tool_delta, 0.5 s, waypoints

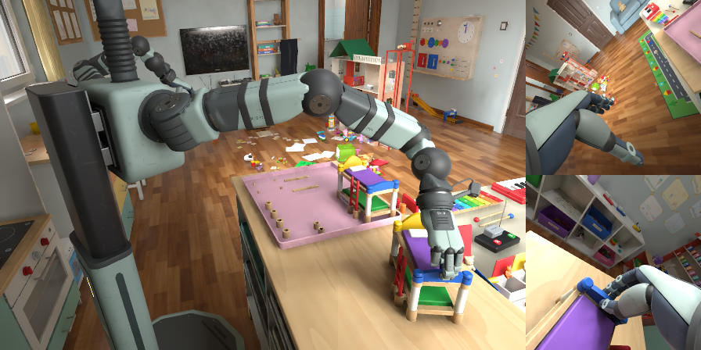R 315 445 492, 4 100 -5, -16 -5 -99, 5, tips 13 29 105, 20 46 106, 5 47 105, -8 37 46. L -323 288 1330, -1 100 0, -74 -1 -67, 81, tips 13 10 103, 18 -89 104, 3 -89 105, -11 -90 102. Base. Camera 572, -3 42 91, 100 6 0

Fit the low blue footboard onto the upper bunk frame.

R500500501500500500520t500492500i500512500m500511500r500499504 L500500500 B500500500
